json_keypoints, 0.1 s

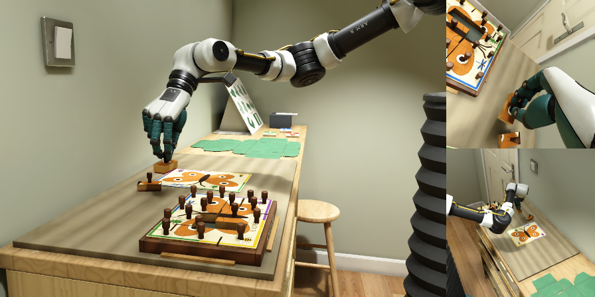R 465 -533 114, 6 -11 -99, 92 40 1, 3, tips 15 36 124, 24 52 125, 6 54 125, -10 42 56, -22 41 51. Base. Camera 950 113 277, -70 -69 -19, -70 71 1
{"arm": {"points": [457.4, -519.7, 232.9, 454.7, -537.9, 113.7, 475.5, -528.9, 114.0], "thumb": [15.1, 35.8, 123.9], "index": [24.0, 52.5, 125.1], "middle": [5.7, 54.5, 125.3], "ring": [-10.4, 42.1, 55.9], "little": [-21.8, 40.9, 51.0]}, "base": [0.0, 0.0, 0.000]}

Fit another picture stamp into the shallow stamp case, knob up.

{"arm": {"points": [456.7, -521.0, 232.5, 455.3, -538.5, 113.4, 473.6, -530.5, 113.7], "thumb": [16.0, 46.0, 120.9], "index": [22.6, 47.6, 123.3], "middle": [6.1, 48.9, 123.1], "ring": [-10.6, 42.4, 55.7], "little": [-21.4, 40.9, 50.9]}, "base": [-0.7, 9.5, 0.024]}
